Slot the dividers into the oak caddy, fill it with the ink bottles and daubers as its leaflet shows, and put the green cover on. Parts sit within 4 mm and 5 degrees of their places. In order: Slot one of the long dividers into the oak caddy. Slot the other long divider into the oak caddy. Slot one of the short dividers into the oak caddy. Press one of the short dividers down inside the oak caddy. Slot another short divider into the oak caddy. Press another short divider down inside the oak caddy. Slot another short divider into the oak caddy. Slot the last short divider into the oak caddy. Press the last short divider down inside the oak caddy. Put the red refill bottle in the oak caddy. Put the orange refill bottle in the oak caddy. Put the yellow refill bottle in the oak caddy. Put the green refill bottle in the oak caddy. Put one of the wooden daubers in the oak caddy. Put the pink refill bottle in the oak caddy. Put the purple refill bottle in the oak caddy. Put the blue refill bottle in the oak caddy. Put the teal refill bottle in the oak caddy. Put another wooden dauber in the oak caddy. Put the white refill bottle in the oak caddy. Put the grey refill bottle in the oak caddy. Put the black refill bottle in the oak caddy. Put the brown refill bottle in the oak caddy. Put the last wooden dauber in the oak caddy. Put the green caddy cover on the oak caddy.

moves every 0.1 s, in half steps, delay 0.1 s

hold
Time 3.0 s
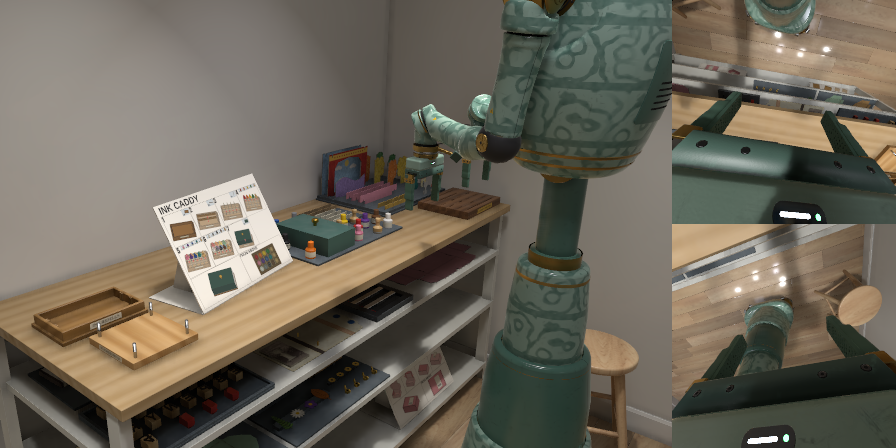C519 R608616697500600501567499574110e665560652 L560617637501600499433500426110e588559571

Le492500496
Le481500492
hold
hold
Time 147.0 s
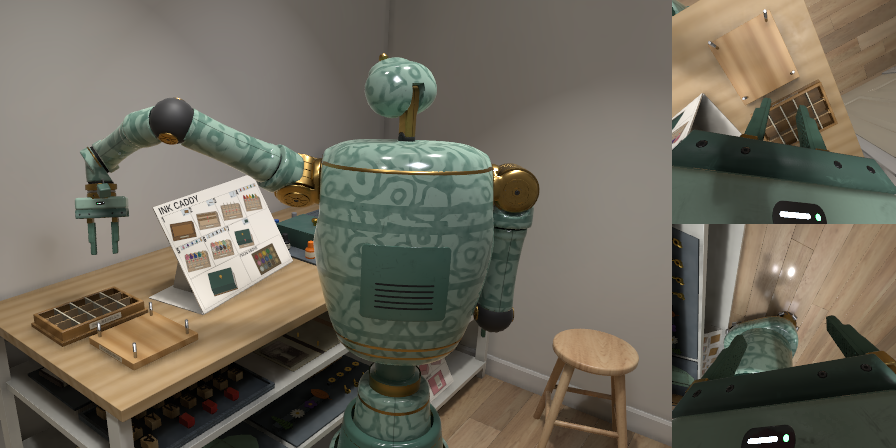C519 R599722653501600500600499493110e598666581 L367632580507595469402500480036e418549561

L500498500
hold
hold
B502498502
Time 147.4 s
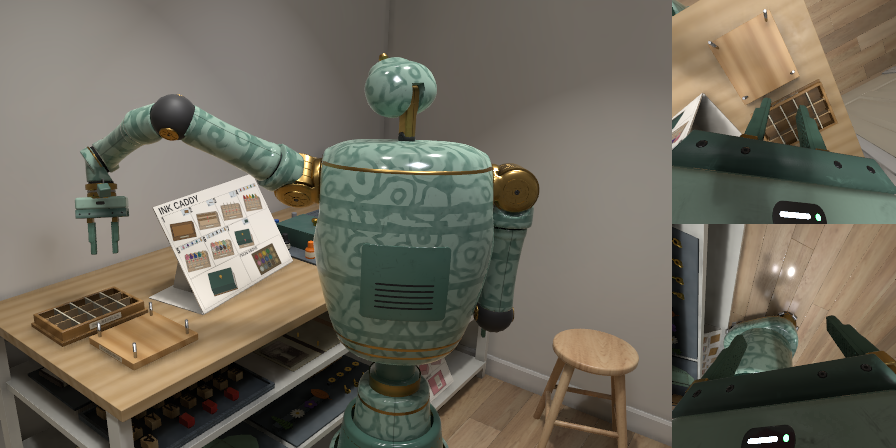C519 R599722653501600500600499493110e598666581 L367632580507595469402500480036e418548561

B507494507
B515488514
B522482520
B528477525
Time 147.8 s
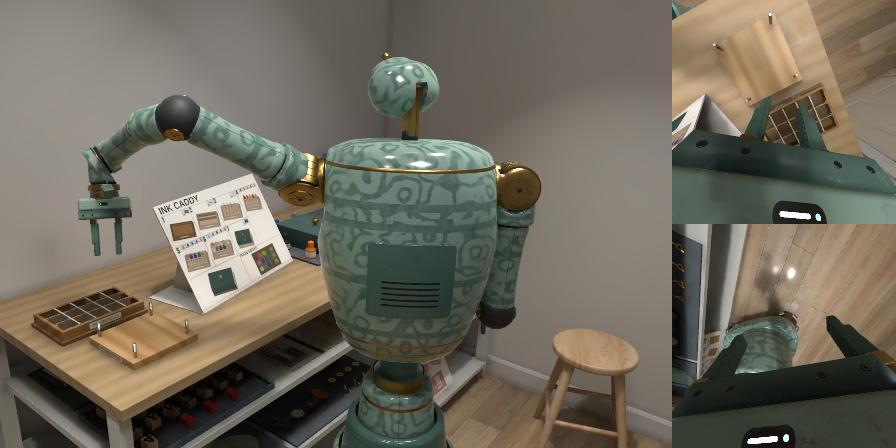C519 R601722661501600500600499497110e603666589 L372632579508595469403500476036e424549562

B531474528
B533473530
B533473529
B531475527
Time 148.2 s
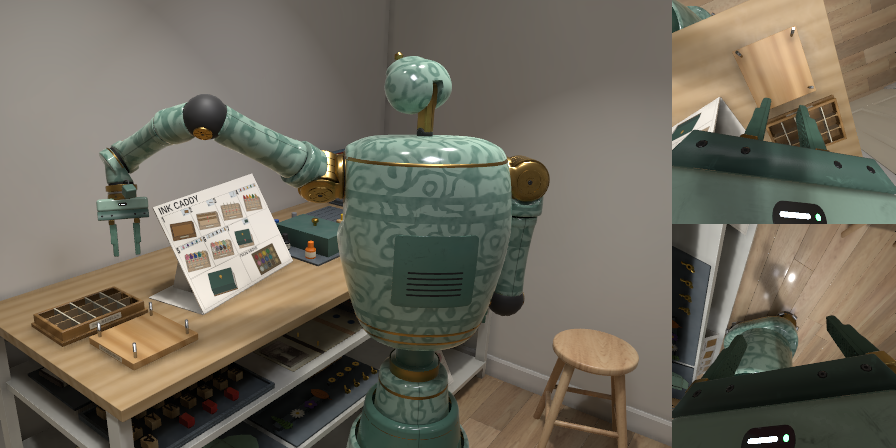C519 R605722677501600500600499504110e611666603 L383632578510595470405500469036e434549564

B526479524
B520483519
B513489512
B506495505
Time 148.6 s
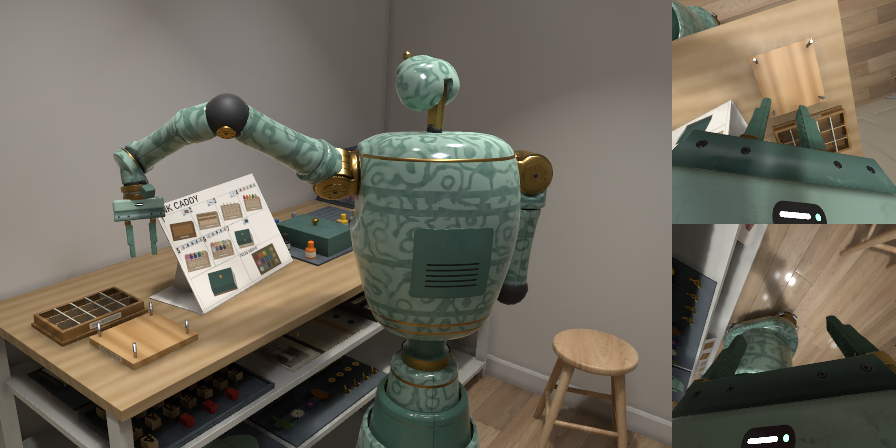C519 R607722691501600500599499511110e619666620 L392631578512595471407500463036e445548568

hold
hold
hold
hold
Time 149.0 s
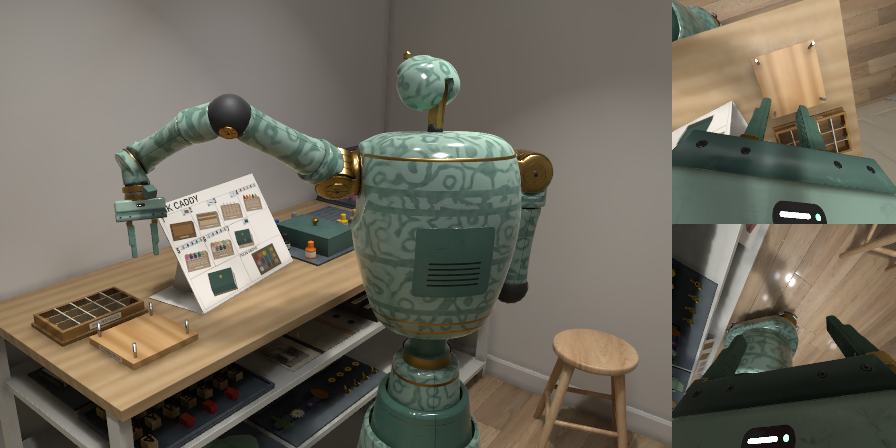C519 R607722692501600500599499511110e619666621 L392632578512595471407500463036e446548568

hold
Le500520479
Le500542460
Le502554456
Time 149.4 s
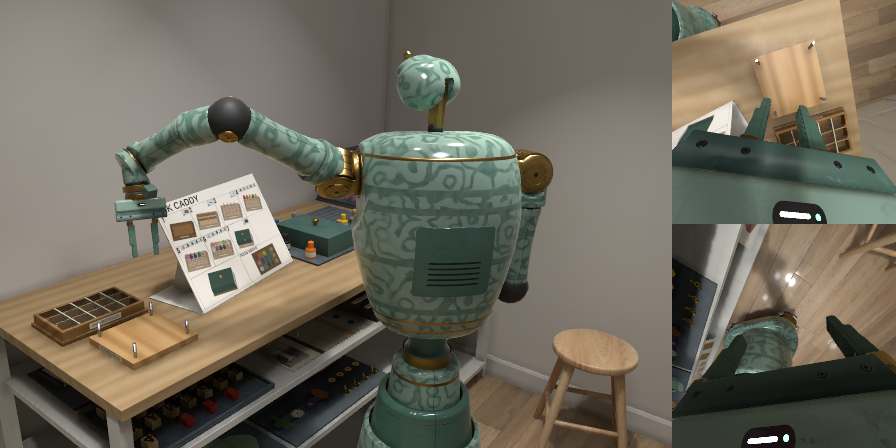C519 R607722692501600500599499511110e619666621 L392632578512595471407500463036e446550567

L500500500e500558460
Le498560466
Le498560472
Le497562476
